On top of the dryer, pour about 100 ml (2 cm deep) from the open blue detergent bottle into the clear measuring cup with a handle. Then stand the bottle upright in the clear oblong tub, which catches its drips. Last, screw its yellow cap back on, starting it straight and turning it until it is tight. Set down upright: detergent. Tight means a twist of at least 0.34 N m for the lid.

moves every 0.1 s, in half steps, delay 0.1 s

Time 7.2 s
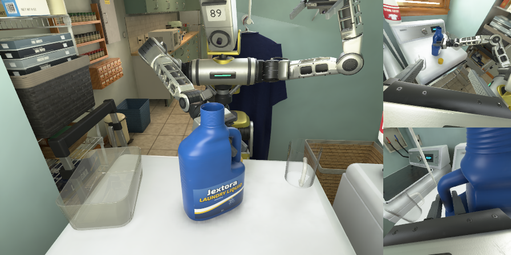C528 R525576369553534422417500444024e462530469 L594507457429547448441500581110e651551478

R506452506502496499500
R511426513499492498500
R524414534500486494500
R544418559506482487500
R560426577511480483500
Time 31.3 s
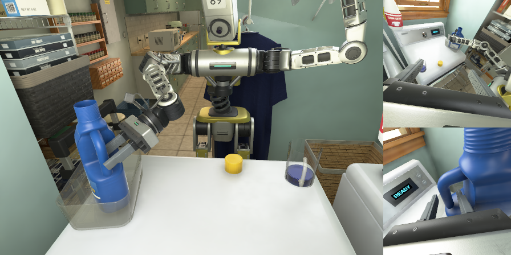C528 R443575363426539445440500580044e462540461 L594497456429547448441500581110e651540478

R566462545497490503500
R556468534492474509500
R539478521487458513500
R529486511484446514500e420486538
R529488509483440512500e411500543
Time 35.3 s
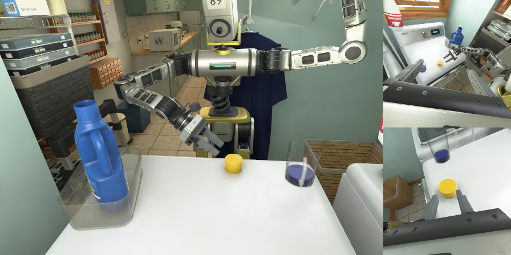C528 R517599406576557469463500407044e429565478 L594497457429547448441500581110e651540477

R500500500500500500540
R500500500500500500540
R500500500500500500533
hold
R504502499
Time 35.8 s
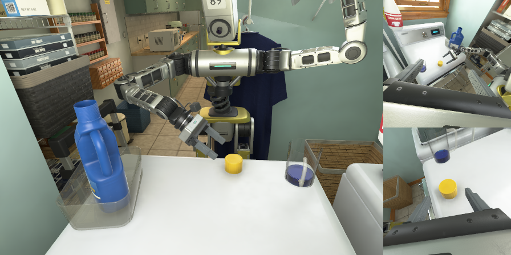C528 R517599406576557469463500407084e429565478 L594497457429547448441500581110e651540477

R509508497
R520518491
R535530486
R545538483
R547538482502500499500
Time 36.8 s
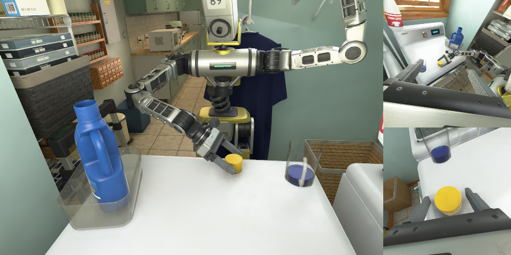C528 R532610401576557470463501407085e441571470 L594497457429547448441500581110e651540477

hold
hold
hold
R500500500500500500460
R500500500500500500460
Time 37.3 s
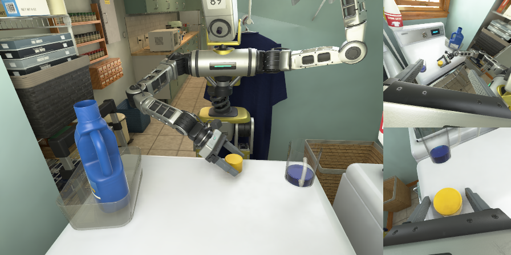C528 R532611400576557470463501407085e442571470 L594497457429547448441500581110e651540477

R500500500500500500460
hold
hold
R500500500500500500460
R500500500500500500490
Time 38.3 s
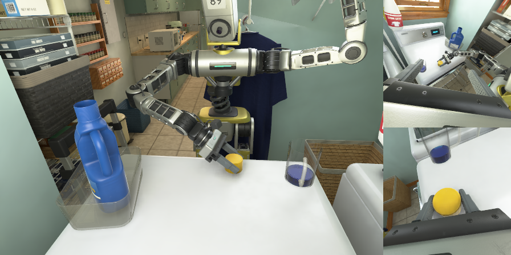C528 R532611400576557470463500407057e442571470 L594497457429547448441500581110e651540477

hold
R500486500
R498470501
R489448499500508500500
R476430498500518500500e469436508
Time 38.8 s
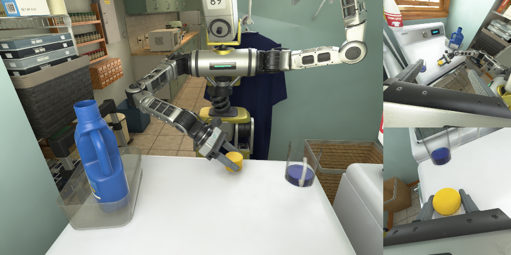C528 R532608400576557470463500407057e441570469 L594497456429547448441500581110e651540477

R452422495500528500500
R431422496500534500500
R415426498500536500500
R407428500500536500500
R401432502502536499500
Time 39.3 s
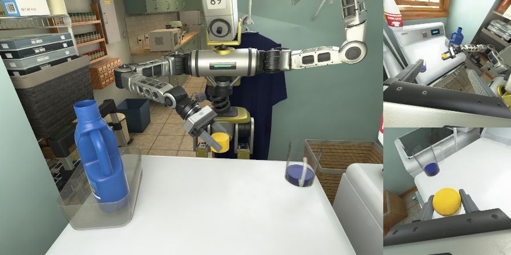C528 R516586400564557449438500421057e427549479 L594497457429547448441500581110e651540478

R399434503502534499500
R399436501501534502500
R399436501501532502500
R398436503500532500500
R396436506500532500500e474474553
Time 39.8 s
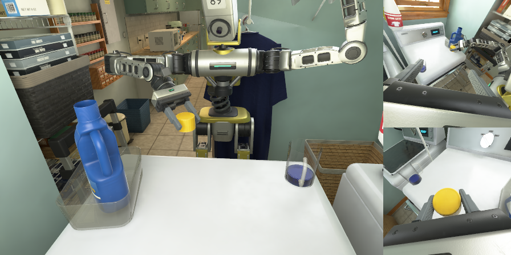C528 R491571400548557433419500442057e418542491 L594497457429547448441500581110e651540477

R398434505500532500500
R398436505500532500500
R396436504500530500500
R396436504501530502500
R398436503501528502500
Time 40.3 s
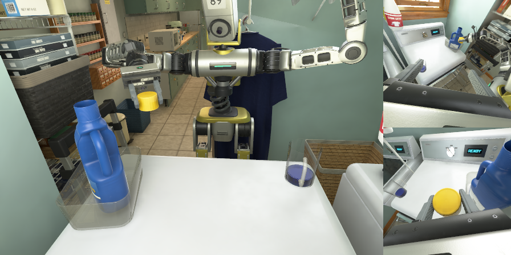C528 R464553402527557422405500468057e412538504 L594497457429547448441500581110e651540477

R399438503500528500500
R405444501500524500500
R416452501500518500500e499488511
R439466500500512500500e501488508
R462480500e501490504
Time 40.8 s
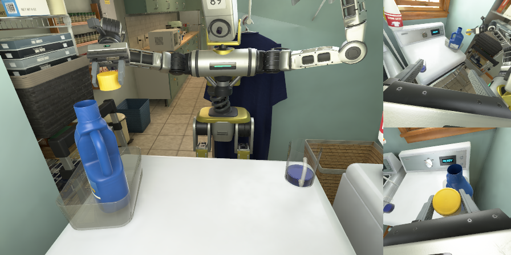C528 R438538403509558419401500490057e410535510 L594497457429547448441500581110e651540477

R485492499
R496498499
hold
hold
hold
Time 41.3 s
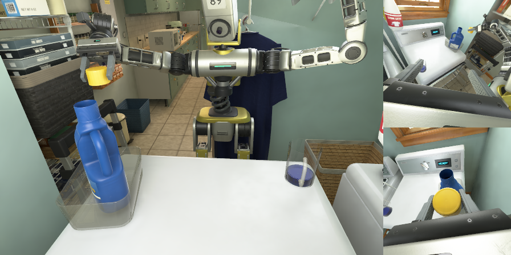C528 R433535403507557418400500492057e410534510 L594497457429547448441500581110e651540477

R501500491498498501500
R501498478496492499500
R503496461493482498500
R504496444490474497500
R504496433488468496500
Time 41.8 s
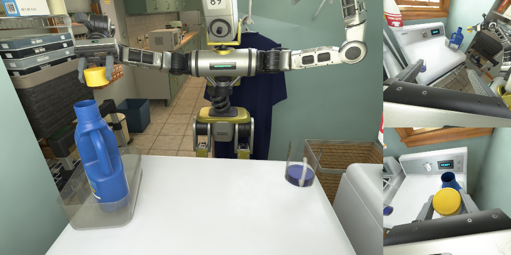C528 R434535399512555418401500486057e411535508 L594497457429547448441500581110e651540477

R504496427486466496500
R503494429486466496500
R504494433486468496500
R505502447488478496500
R507508464489488498500
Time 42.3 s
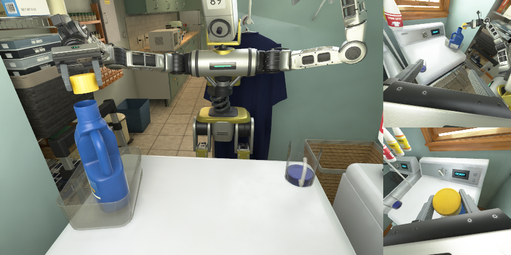C528 R435534381539545420410501456057e420537490 L594497457429547448441500581110e651540477

R504506480490496497500
R503504490
hold
hold
hold
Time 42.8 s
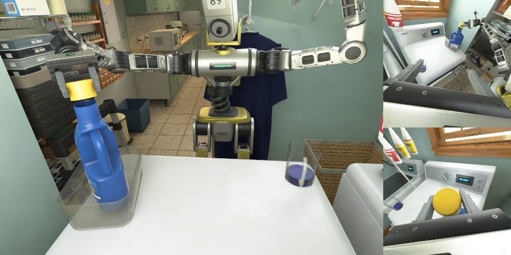C528 R436535375545539420413500451057e423540485 L594497457429547448441500581110e651540477

hold
R500500500
R500502500
R500506500
R498512501
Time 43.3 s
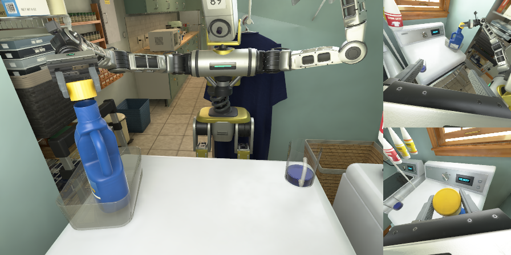C528 R436535375545540420413500452057e423540485 L594497457429547448441500581110e651540477

R498512501
R500508500
R505504496
R506502492
R505502490
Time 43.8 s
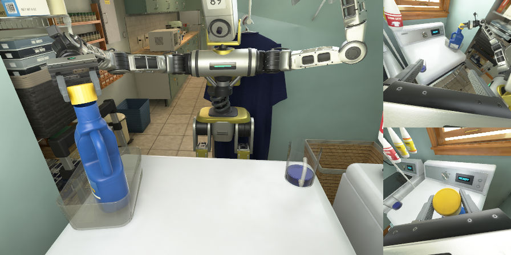C528 R436537375545539420412500452057e422541486 L594497457429547448441500581110e651540477

R505502490
R504504494506500504500
R504508494513500508500
R502510495518500509500
R501510497518500511500
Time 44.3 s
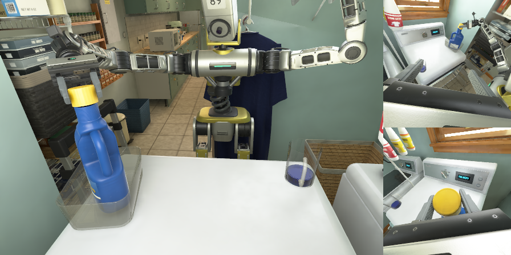C528 R437538373543545422413500452057e425539483 L594497457429547448441500581110e651540477

R500510500516500509500
R501510502513500508500
hold
hold
hold
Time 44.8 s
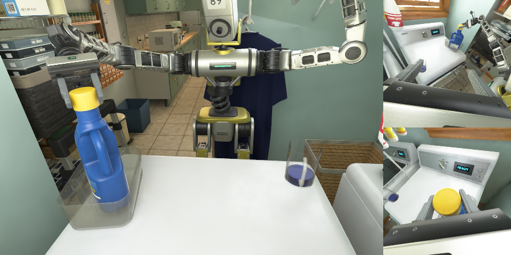C528 R437541373540557428413500451057e432535478 L594497456429547448441500581110e651540477

R498506501
R500514500
R500524500
R500528500
R500526500
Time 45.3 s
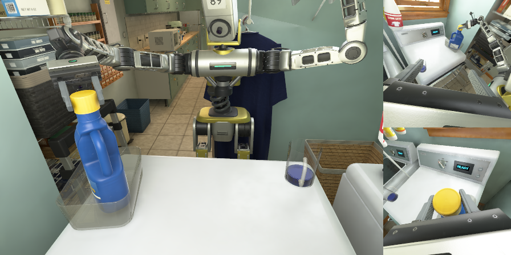C528 R437544373540557428413500451057e429537479 L594497457429547448441500581110e651540477

R500518500
R500508500500508500500
R497502499500518500500
R495502498502534499500
R492504496502548499500
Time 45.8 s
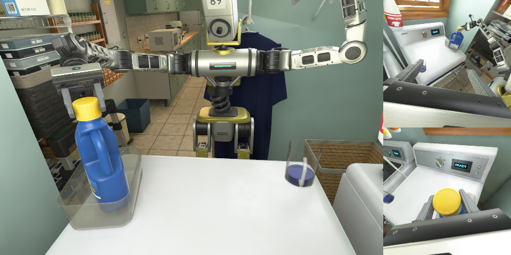C528 R437547373535557426410500457057e426538482 L594497457429547448441500581110e651540477

R491502499500556500500
R491504499500560500500e500456519
R491504499502562499500
R492504501502562499500
R490504501502562499500
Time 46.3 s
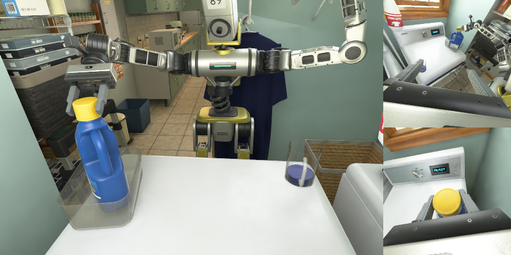C528 R434547373496557418400500505057e425530487 L594497457429547448441500581110e651540477

R490504501502562499500
R491504503502562499500
R493504504502562499500
R494504506502564499500
R494504506502564499500
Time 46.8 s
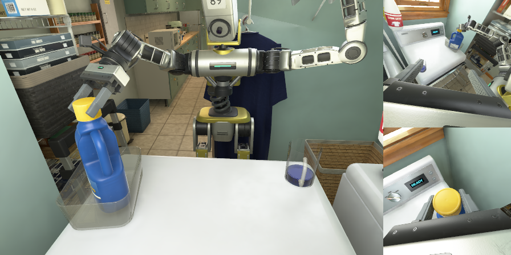C528 R432547373453557432418500557057e437523479 L594497457429547448441500581110e651540477

R494504506502560499500
R498504507502556499500
R500504506500542500500
R501504504500528500500
hold
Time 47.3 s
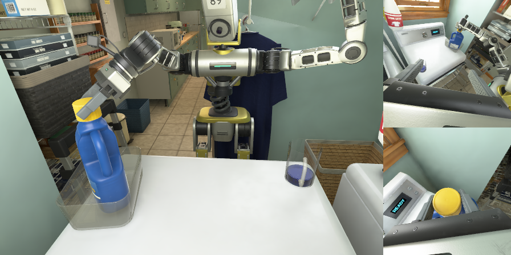C528 R430547375426557463455500589057e459527466 L594497457429547448441500581110e651540477

R500504500
hold
hold
R500502500501502497523
hold
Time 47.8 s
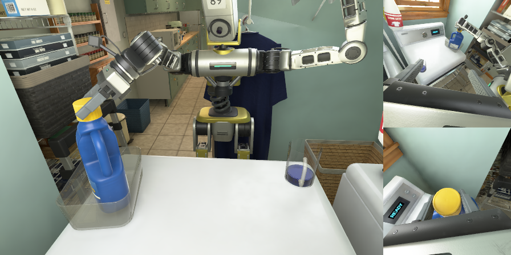C528 R430547375425557467460500592057e464529464 L594497457429547448441500581110e651540477

R502500499500500500500
R500498500500498500500
R499498498500488500500
R501500496500472500500
R502500495500454500500
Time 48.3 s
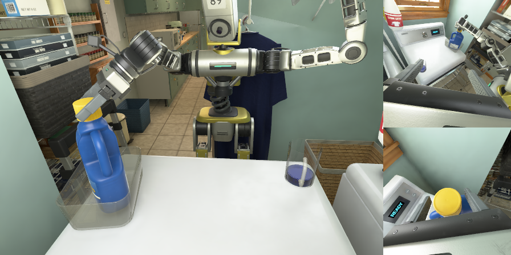C528 R430548375426557465458500591080e462528465 L594497456429547448441500581110e651540477

R506500494500440500500
R508500493500428500500
R512500492500420500500
R513502494501416497500e413516561
R513500495501416497500
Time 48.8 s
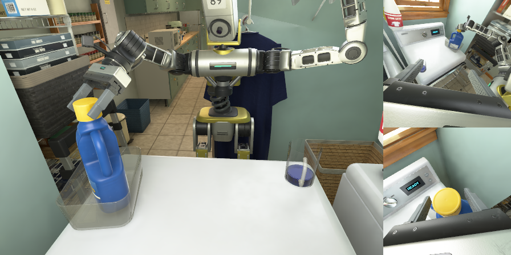C528 R432548373455557431416500554080e436524480 L594497457429547448441500581110e651540477

R513498495500420500500
R511500496498424501500
R510500499500428500500
R509498501500432500500e502550476
R511498502498432501500e523548456
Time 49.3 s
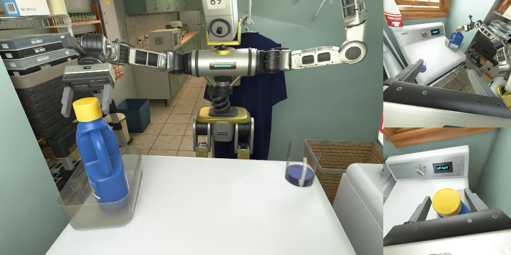C528 R435548373511558419401500486080e424533487 L594497457429547448441500581110e651540478

R510502503498440501500e541528446
R507502502498454501500
R507502502500472500500
hold
hold
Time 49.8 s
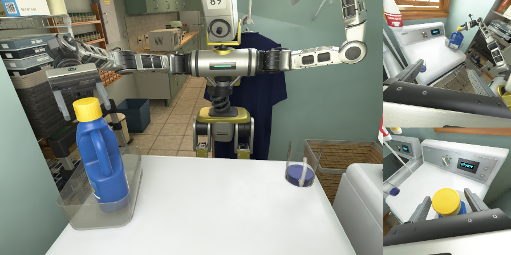C528 R437548373547557433418501443080e433539475 L594497456429547448441500581110e651540477

R498498501
hold
R500500500498500501460
R500500500498500501460
R498500501500500500460
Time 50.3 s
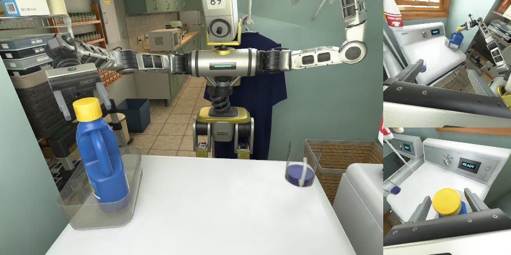C528 R438547373547557433418500442079e434539475 L594497457429547448441500581110e651540477

R498500501500500500460
R500500500500500500490
R498500501500500500490
R498500501500500500490
hold
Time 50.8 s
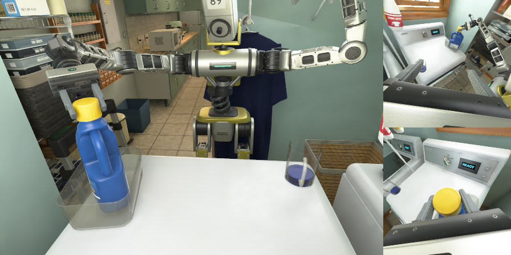C528 R437547373547557433418500442057e433539475 L594497457429547448441500581110e651540477

hold
hold
hold
R500502500
R497502499501502502500
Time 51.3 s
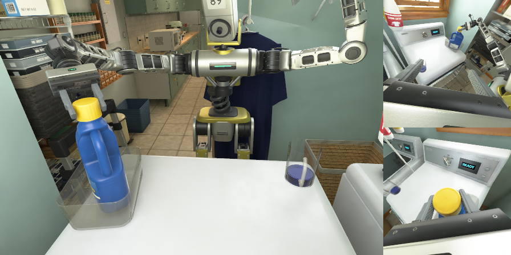C528 R438547373547557433418500442057e433539475 L594497457429547448441500581110e651540477

R497502499503508501500
R495502498502516499500
R493502498500532500500
R492502496501544502500
R493502498501552502500
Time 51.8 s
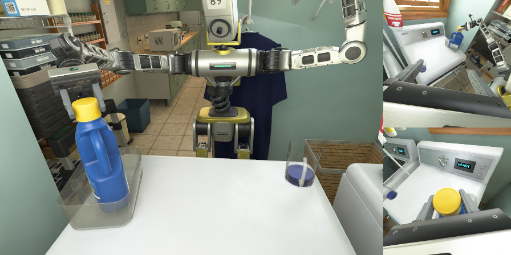C528 R437547373539557428412500453057e428540480 L594497457429547448441500581110e651540477

R490502497500556500500
R489502498500558500500
R489504499502558499500
R489504499502558499500
R490504501500560500500
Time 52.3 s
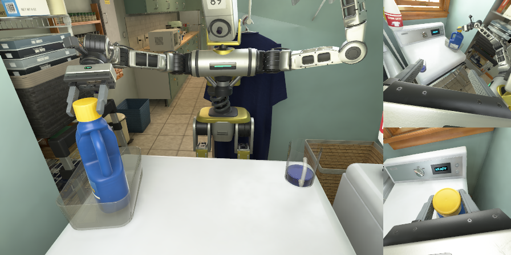C528 R435548373499557418400500501057e424535486 L594497457429547448441500581110e651540477

R490504501502560499500
R490504501502560499500
R491504503502558499500
R491504505499558498500
R491504505499560498500
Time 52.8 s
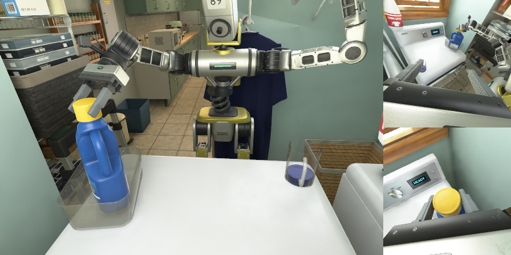C528 R432548373458557430414500551057e433528479 L594497457429547448441500581110e651540477

R493504504502560499500
R494504506500556500500
R496504506500550500500
R498504505499538498500
R499504503499526498500
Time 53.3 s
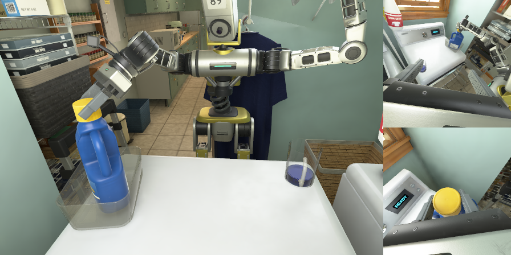C528 R430548375429557459450500587057e455529467 L594497457429547448441500581110e651540477

hold
R500504500
hold
hold
R499502498499500498523
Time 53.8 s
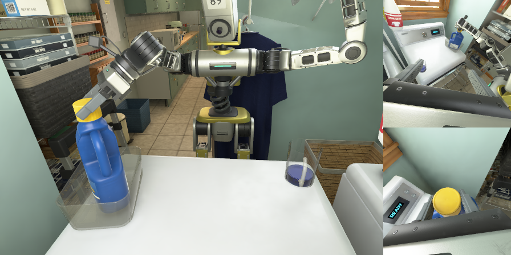C528 R430548375424557467460500592057e463531463 L594497457429547448441500581110e651540477

R500500500
hold
R502498499500498500500
R501500497500488500500
R501500496500474500500
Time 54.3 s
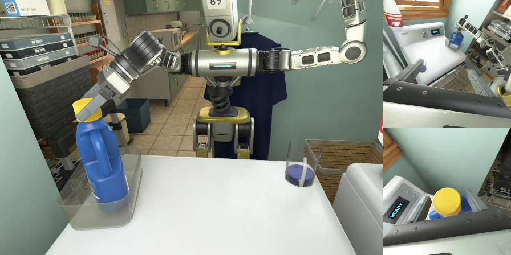C528 R430548375425557467460500592080e463531464 L594497457429547448441500581110e651540477

R500500494500454500500
R506500492502440499500e399480556
R510500492502428499500
R512500492500420500500
R511502494499414498500
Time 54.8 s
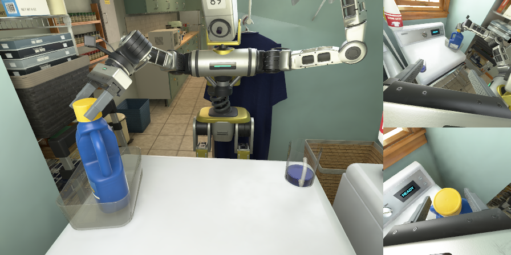C528 R432548374446557439425499566080e440526475 L594497457429547448441500581110e651540477

R513502495501412497500
R513500495500416500500
R511498496498424501500
R510498499500428500500
R509498501500430500500
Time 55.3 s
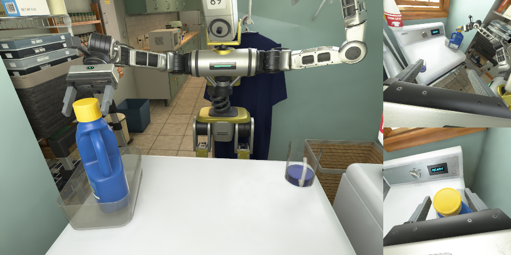C528 R435548373502558418400500497080e423535486 L594497457429547448441500581110e651540477

R510500503500430500500
R510502503498442501500
R510500503498458501500
R507500502498476501500
hold
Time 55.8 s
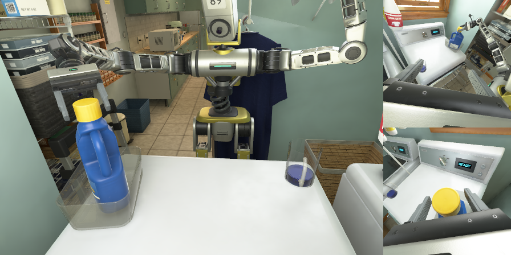C528 R437548373544558431416500446080e431539477 L594497456429547448441500581110e651540477

hold
R498500501
R498500501500500500460
R500500500500500500460
R500500500500500500460
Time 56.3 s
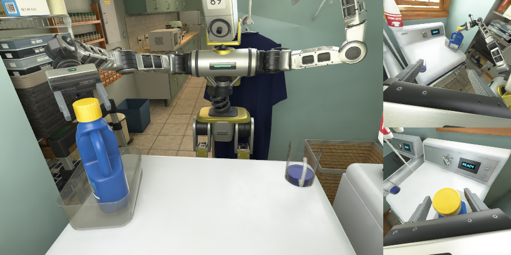C528 R437548373547557433418500442066e433539475 L594497457429547448441500581110e651540477

R500500500500500500490
R500500500500500500490
R500500500500500500490
hold
hold
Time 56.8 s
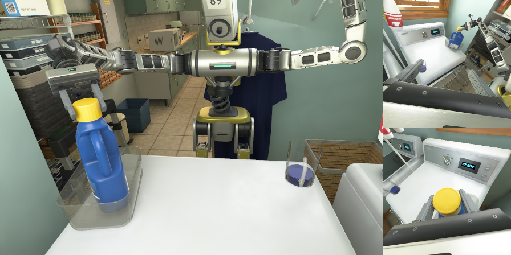C528 R437548373547557433418500442057e433539475 L594497457429547448441500581110e651540477

hold
hold
hold
R499502498500502500500
R499502498500506500500
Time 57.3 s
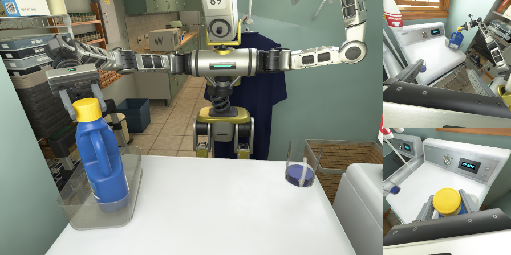C528 R437548373547557433418500442057e433539475 L594497457429547448441500581110e651540477

R497502499500512500500
R497504497500522500500
R494504496502530499500
R495506498500536500500
R495508498500538500500
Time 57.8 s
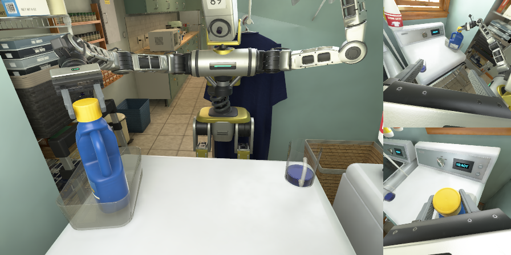C528 R437548373537557427411500455057e427540481 L594496457429547448441500581110e651540477

R492510496502538499500
R492510496502540499500
R493512498502540499500
R493514498502540499500
R493516498502540499500
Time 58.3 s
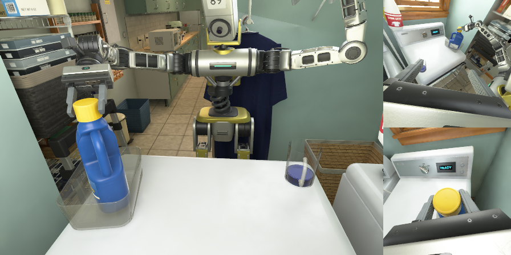C528 R435548373509557418401499489057e423536487 L594497457429547448441500581110e651540477

R493518498502540499500e513476495
R491518499502540499500
R491518499502540499500
R491518499503540497500
R492518501503540497500
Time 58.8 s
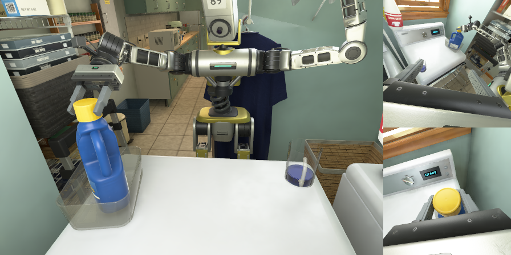C528 R434548373480556420403499524057e426530485 L594497457429547448441500581110e651540477

R492518501503542497500
R492518501503542497500
R494518500501542497500
R492518501501542497500
R492518501501542497500
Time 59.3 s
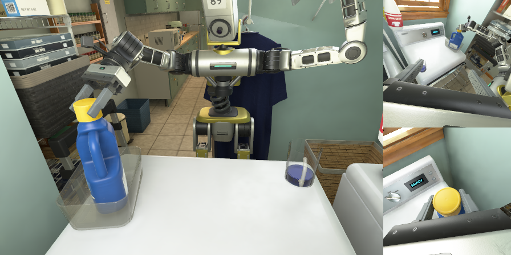C528 R432548374454556431417500556057e435527479 L594497457429547448441500581110e651540477

R494518502501542497500
R494518502501542497500
R494518502501540497500
R494518502501540497500
R496518501501538497500
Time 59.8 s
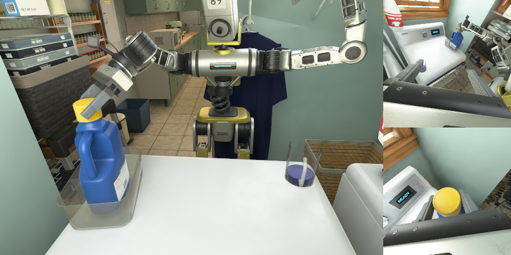C528 R431548375433556452442500581057e449527470 L594497457429547448441500581110e651540477

R498518501501528497500
R498518501501518497500
R498518501501510497500
hold
hold
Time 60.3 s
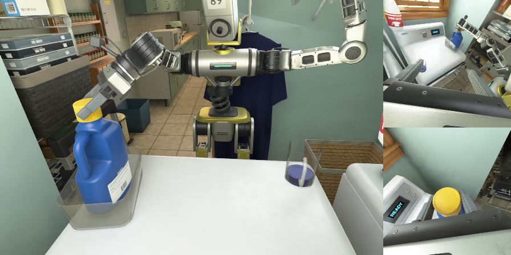C528 R431548376424556466459500591057e462530464 L594497457429547448441500581110e651540477

R499510498501502497523
R499504498
R499500498
R501494502499500498500
R502496499499490498500
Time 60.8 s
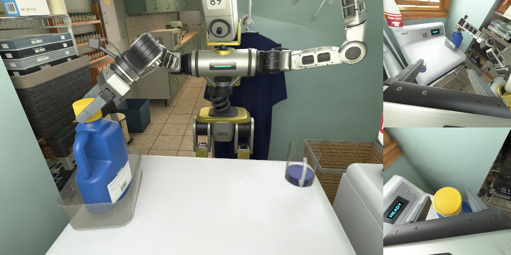C528 R430548375425557468460500592080e463531464 L594497456429547448441500581110e651540477

R501498496500476500500
R500500494500458500500
R504500494500442500500
R508500493500430500500
R510500492499422498500e400502566
